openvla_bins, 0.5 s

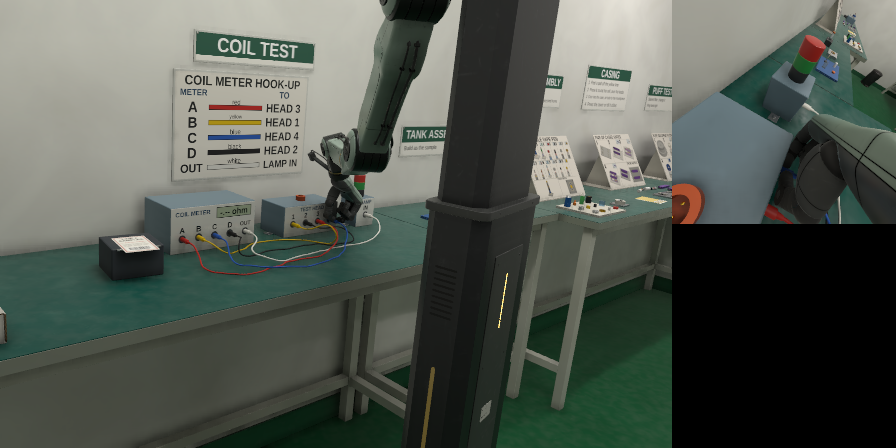R -8 -2 1937, -36 92 17, 72 15 68, 0, tips 19 43 128, 25 66 131, 8 54 76, -13 52 68. Base. Camera 510, 8 -97 -25

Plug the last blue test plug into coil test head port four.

126 127 129 128 128 128 0 128 128 128 128 128 128 128 128 128 128 128 128 128 128 128
